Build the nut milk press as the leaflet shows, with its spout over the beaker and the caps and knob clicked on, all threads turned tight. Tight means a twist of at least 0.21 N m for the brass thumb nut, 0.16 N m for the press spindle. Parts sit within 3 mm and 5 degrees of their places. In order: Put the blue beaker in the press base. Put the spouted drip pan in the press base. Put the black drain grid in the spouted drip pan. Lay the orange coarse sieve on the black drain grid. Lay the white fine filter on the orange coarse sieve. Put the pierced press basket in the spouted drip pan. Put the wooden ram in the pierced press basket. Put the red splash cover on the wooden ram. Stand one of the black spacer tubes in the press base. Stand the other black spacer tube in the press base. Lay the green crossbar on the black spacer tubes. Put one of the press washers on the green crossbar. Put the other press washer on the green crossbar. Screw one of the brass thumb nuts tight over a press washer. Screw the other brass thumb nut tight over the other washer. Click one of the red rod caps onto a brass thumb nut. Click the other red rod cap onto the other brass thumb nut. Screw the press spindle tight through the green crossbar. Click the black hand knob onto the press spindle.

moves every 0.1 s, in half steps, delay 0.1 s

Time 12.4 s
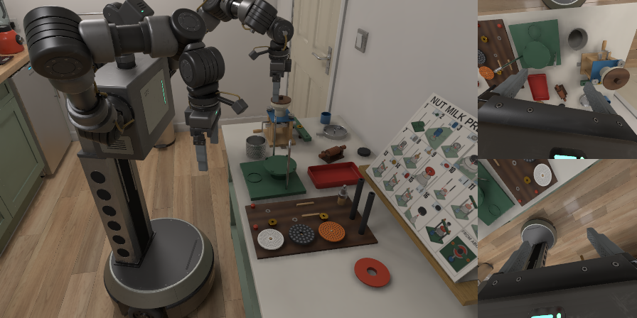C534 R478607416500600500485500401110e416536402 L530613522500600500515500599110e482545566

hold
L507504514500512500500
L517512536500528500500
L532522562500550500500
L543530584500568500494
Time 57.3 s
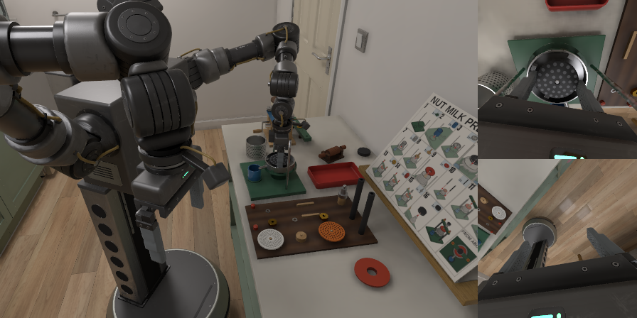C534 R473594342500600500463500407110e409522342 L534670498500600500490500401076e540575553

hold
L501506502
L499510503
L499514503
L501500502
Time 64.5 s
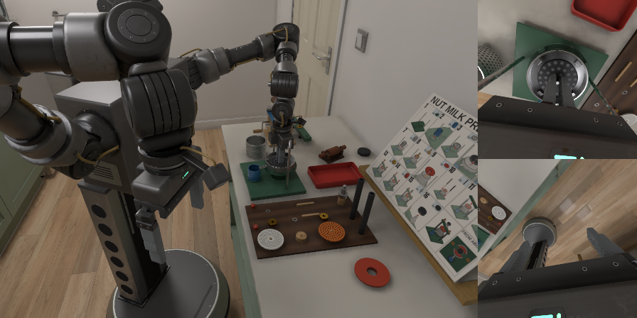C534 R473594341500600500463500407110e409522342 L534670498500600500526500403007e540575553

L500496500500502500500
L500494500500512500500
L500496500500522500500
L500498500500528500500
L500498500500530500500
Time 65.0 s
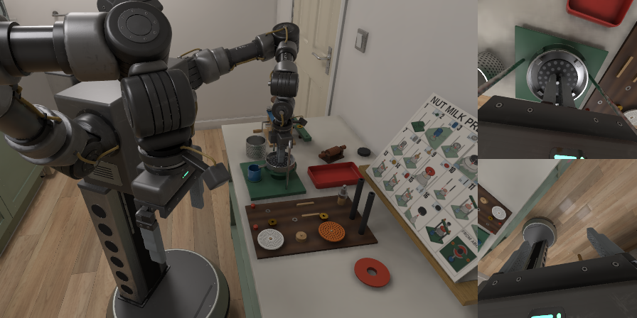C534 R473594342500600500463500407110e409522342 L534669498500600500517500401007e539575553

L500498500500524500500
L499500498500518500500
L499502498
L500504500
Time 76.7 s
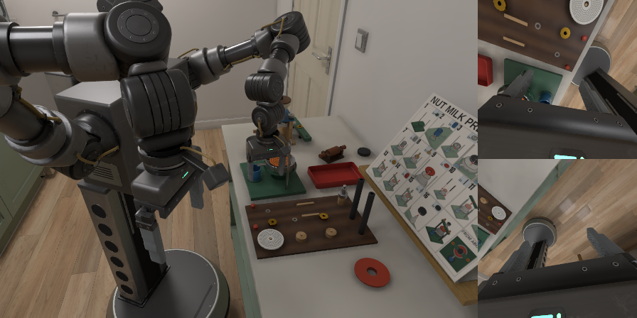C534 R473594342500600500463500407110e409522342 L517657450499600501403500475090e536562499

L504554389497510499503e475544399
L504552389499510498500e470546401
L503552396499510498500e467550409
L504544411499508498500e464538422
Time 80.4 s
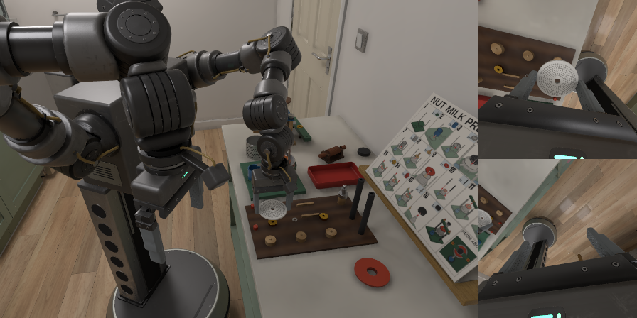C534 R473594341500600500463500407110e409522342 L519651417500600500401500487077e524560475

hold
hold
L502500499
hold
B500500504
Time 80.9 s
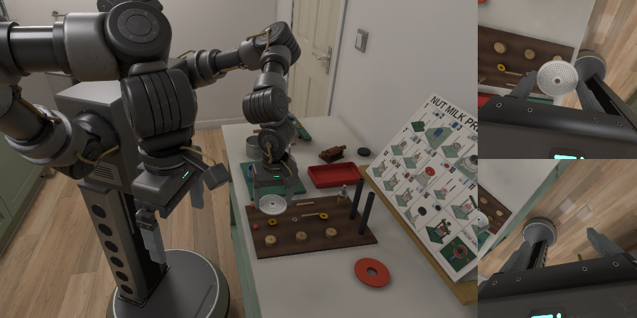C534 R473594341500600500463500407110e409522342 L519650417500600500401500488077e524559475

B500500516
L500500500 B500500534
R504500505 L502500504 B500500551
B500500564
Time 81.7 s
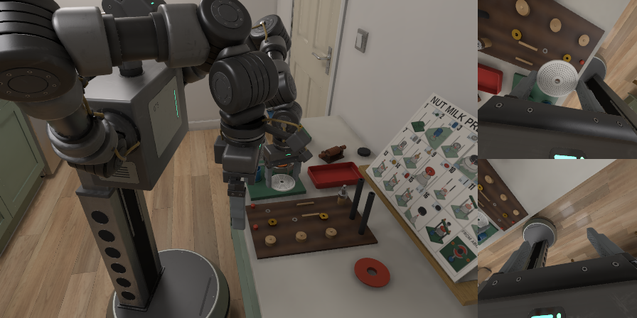C534 R502594360500600500486500401110e439522346 L529650444500600500406500465077e520559501

L499500498 B500500539
B500500521
R496500495 L498500496
L497498495
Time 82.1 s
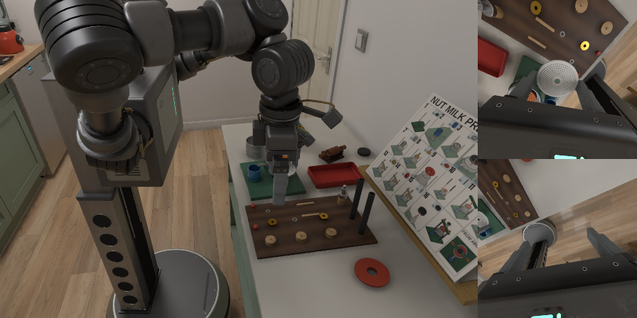C534 R515593372500600500498500400110e454522350 L531650459500600500411500454077e515559515

L497498495
hold
hold
hold
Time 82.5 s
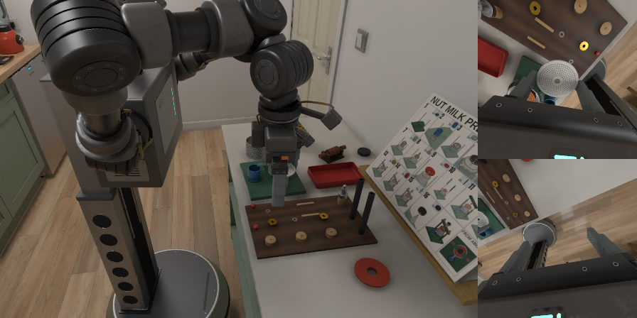C534 R514594371500600500498500400110e454522350 L531650457500600500411500454077e515559514

R500500500
hold
hold
hold
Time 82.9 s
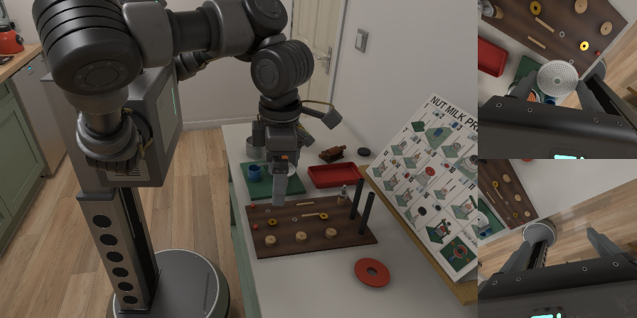C534 R514594371500600500498500400110e454522350 L531650458500600500411500454077e515559514

L497498504
L484484512
L466468526
L448452543
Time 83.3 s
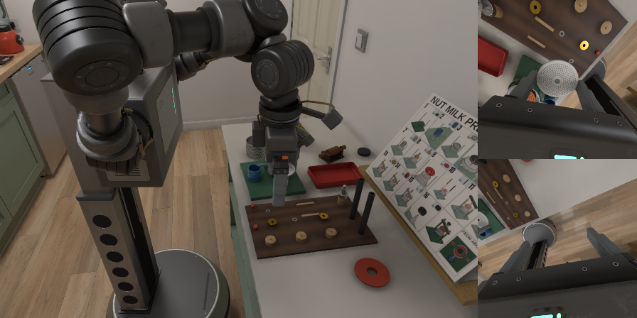C534 R514594371500600500498500400110e454522350 L529648459500600500411500454077e515557517

L441444562
L451450582
L468468595501502502500
L498506597
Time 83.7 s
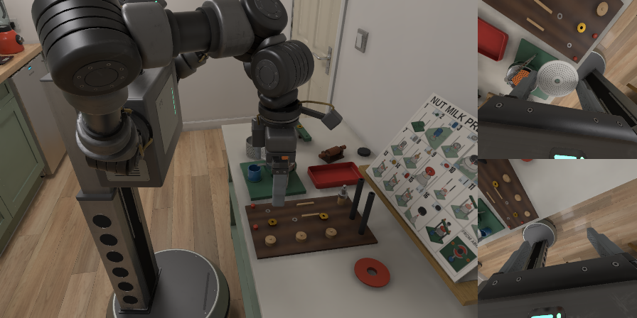C534 R514594371500600500498500400110e454522350 L520639469501600500411500454077e514551527

L524540591
L544568577
L550578567500502500500
L553584559e518554542
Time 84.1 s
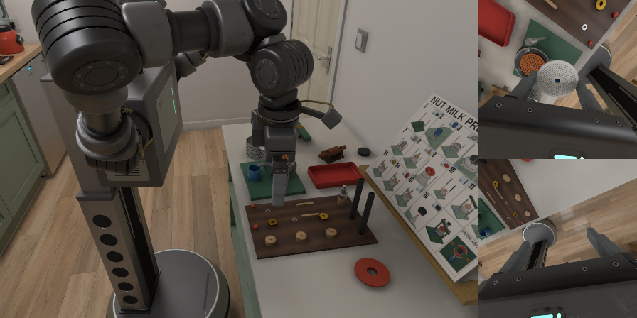C534 R514594371500600500498500400110e454522350 L522644486500600500411500455077e515554543

L549582552
L542570542
L532552529
L519528517
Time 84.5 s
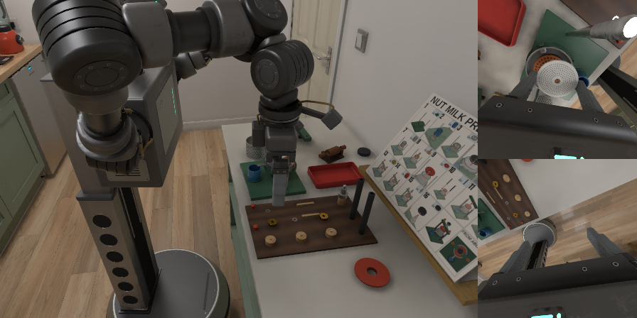C534 R514594371500600500498500400110e454522350 L532661497500600500410500456077e519567551

hold
hold
hold
hold
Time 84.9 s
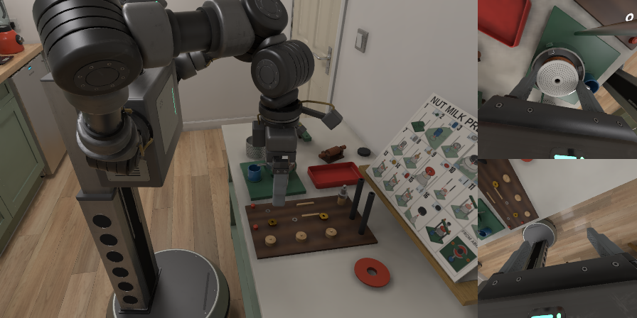C534 R514594371500600500498500400110e454522350 L534664499500600500410500456077e519568552

L500500500
L499504498
L499510498
L499512498
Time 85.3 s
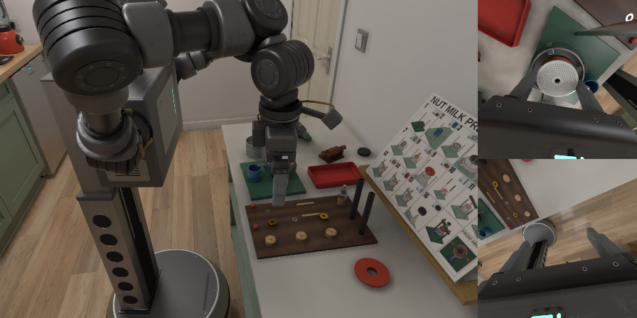C534 R514594371500600500498500400110e454522350 L534664498500600500410500456077e519568552

L499512498
L499512498
L498512501
L500512500
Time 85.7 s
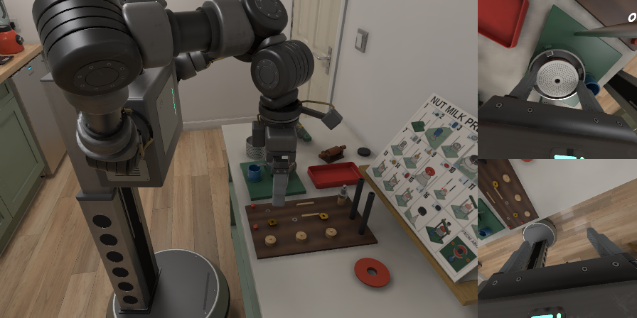C534 R514594371500600500498500400110e454522350 L534667498500600500410500456077e520570551

L500512500
L500510500
hold
hold
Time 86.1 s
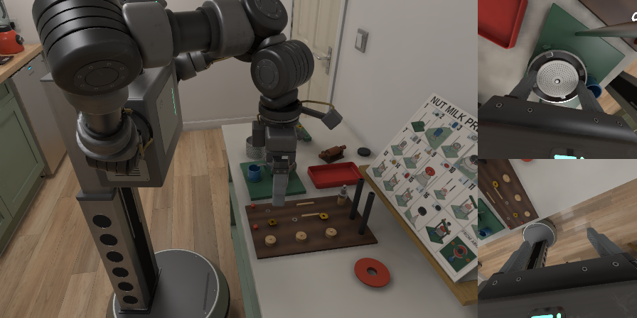C534 R514594371500600500498500400110e454522350 L534669498500600500410500456077e521571551

L500502500500500500510
L500502500500500500503
hold
hold
hold
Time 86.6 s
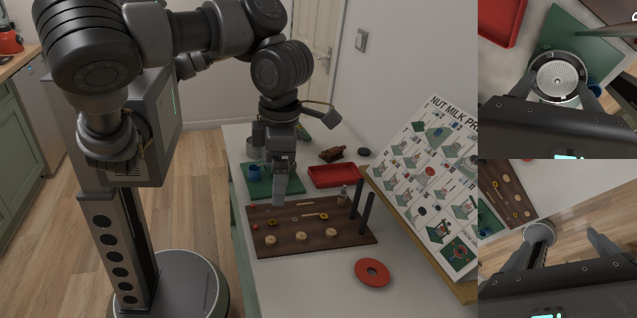C534 R514594371500600500498500400110e454522350 L534669498500600500410500456080e521571551

hold
L498498501
hold
hold
hold
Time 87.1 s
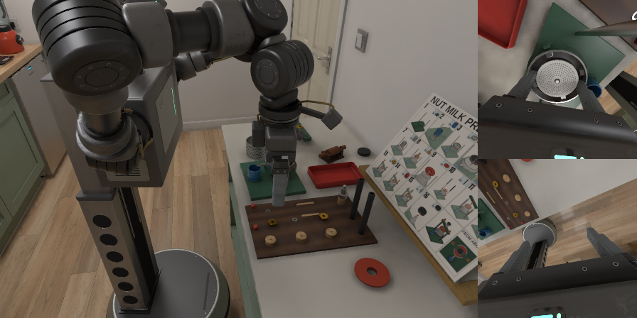C534 R514594371500600500498500400110e454522350 L534669498500600500410500456080e521571551

L499474503
L496444506500498500500
L490416520500490500500
L482406540500482500505
L472410562500476500500e458436574
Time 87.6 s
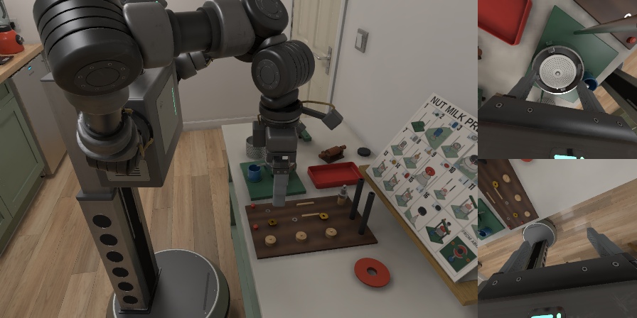C534 R514594371500600500498500400110e454522350 L532658501500600500412500452080e517562557

L466428581500474500513e452446585
L459464593500474500500
L456500601501472502507
L455536600501472502500
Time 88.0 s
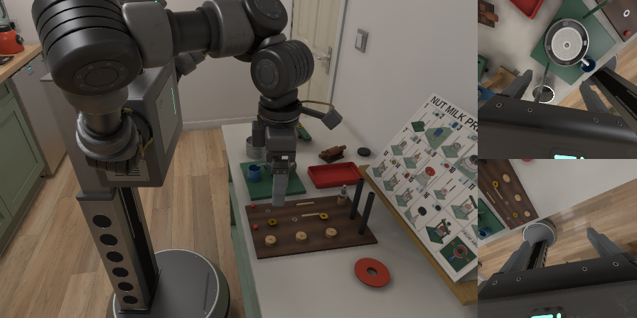C534 R514594371500600500498500400110e454522350 L526646514501600500420500440093e509555569

L460558591501472502500
L463574585500474500500
L466578577500478500500e477556567
L472568560500484500500
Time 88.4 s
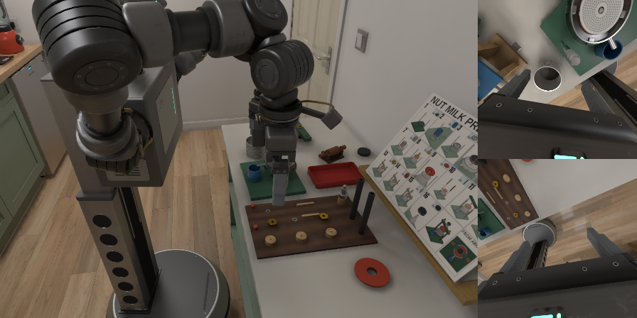C534 R514594371500600500498500400110e454522350 L518656532500600500433500426100e503564587

L479552544500488500503
L489530523500492500500
L495512509
hold
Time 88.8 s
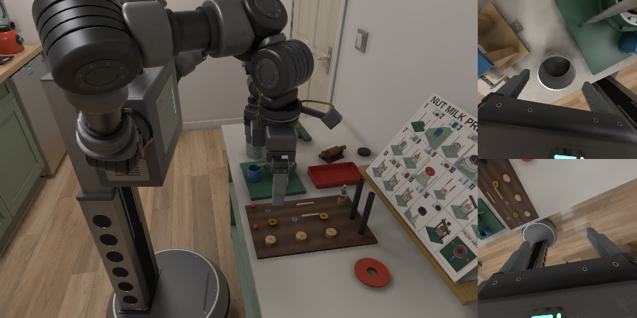C534 R514594371500600500498500400110e454522350 L514666541500600499440500420103e500572595

L500498500
hold
hold
hold
L500518500
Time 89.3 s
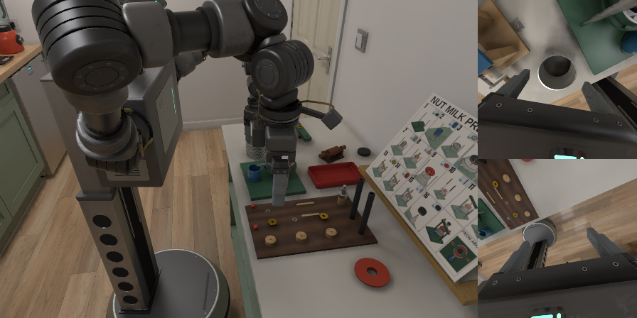C534 R514594371500600500498500400110e454522350 L513667542500600499440500420103e500572595

L500536500503500501500
L501546502
L503544501
L500540500
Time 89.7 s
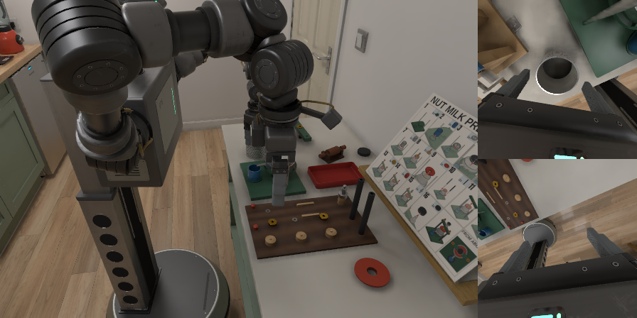C534 R514594371500600500498500400110e454522350 L514673542500600501440500420103e502577594

L497536499
L498522501
hold
hold
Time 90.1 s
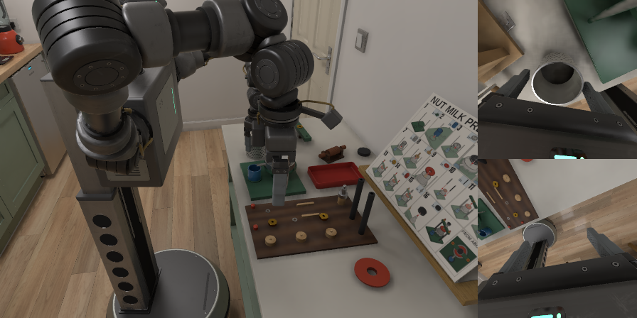C534 R514594371500600500498500400110e454522350 L513679542500600501440500420103e503581594

hold
L500498500500500500460
L500498500500500500460
L500500500500500500460
L500500500500500500460
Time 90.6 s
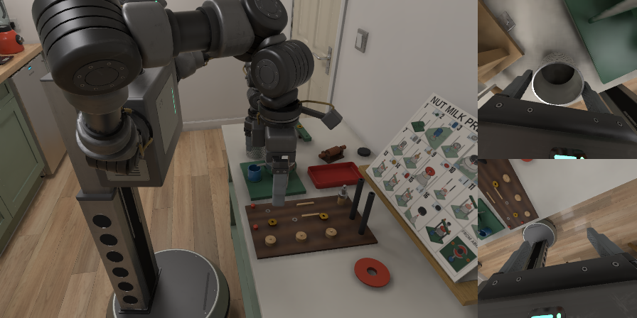C534 R514594371500600500498500400110e454522350 L514679542500600501440500420086e503581594

L500500500500500500490
L500500500500500500490
L500500500500500500490
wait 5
L499474498
L496444497e488456503
L488410493e479428503
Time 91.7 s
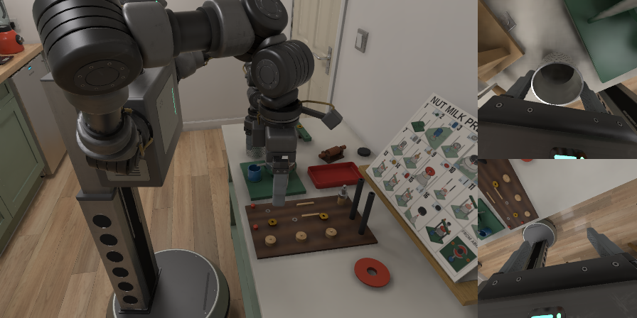C534 R514594371500600500498500400110e454522350 L514676542500600500440500420085e503580594

L474392488e473418504
L469382486e467414500
L469380486e462414500
L470382484e459414498
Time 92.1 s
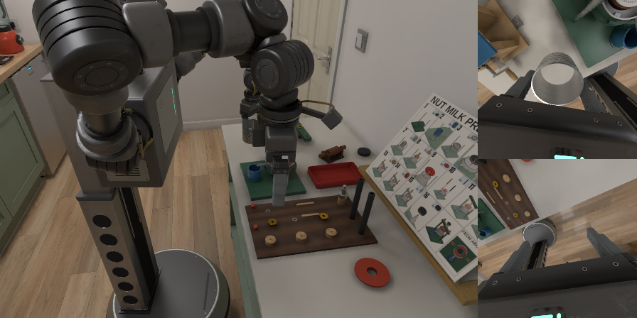C534 R514594371500600500498500400110e454522350 L509656540500600500441500420085e498566594

L472384478500498500500e458416491
L477386467e462418481
L485392452e472420465
L501408428e494428441
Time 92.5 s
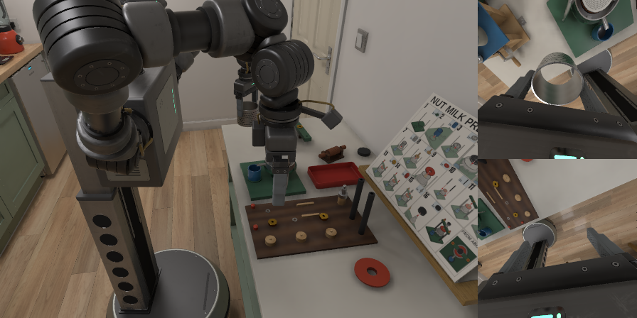C534 R514594371500600500498500400110e454522350 L504634535501600501441501419085e490550593

L517432407e516442419
L534464397499498503500e538464404
L547494395
L558524403
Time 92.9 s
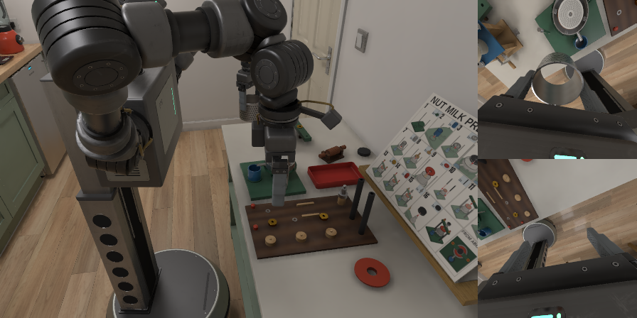C534 R514594371500600500498500400110e454522350 L509622517499600501442500419085e492538578

L564550416499500498500
L566572435
L566586453499498498500
L563596469e551564453
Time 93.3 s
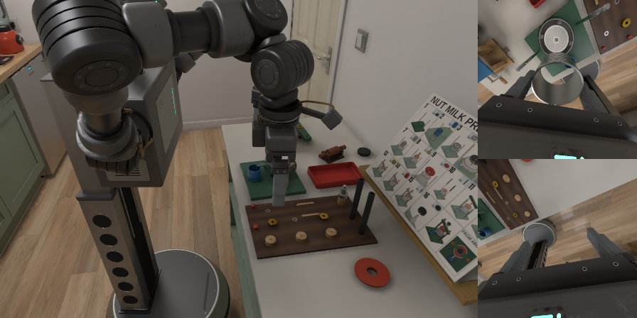C534 R514594371500600500498500400110e454522350 L521633502499600501442500419085e505542561

L560596482e544564463
L549582492e534556474
L536562496e525546483
L520536499e514528491
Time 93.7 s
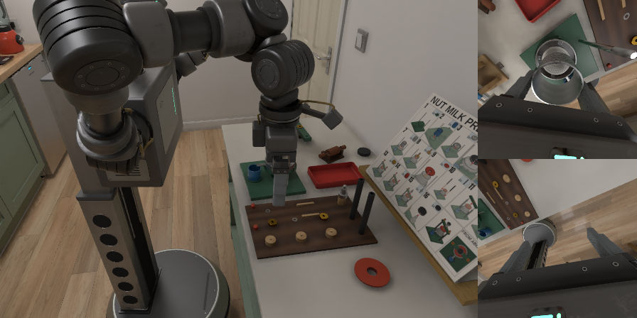C534 R514594371500600500498500400110e454522350 L532650498499600500443500418085e514554553

L508514503e505512497
hold
hold
hold
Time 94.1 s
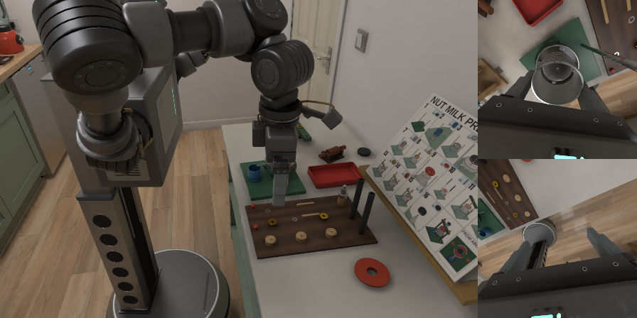C534 R514594371500600500498500400110e454522350 L533653498500600500443500418085e516558552

L500502500
L500506500
L500510500
L501510502499500498500
L500510500
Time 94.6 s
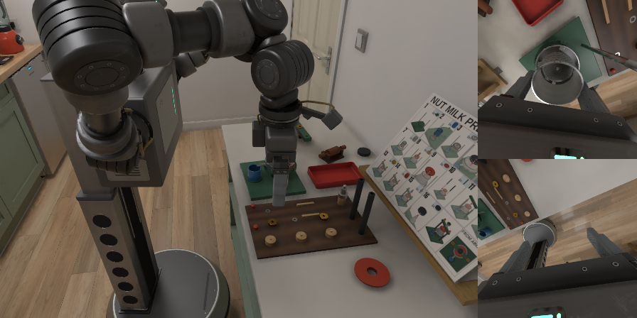C534 R514594371500600500498500400110e454522350 L533654498500600500443500418085e516559552

L498510501
L500508500
L500506500
L500506500
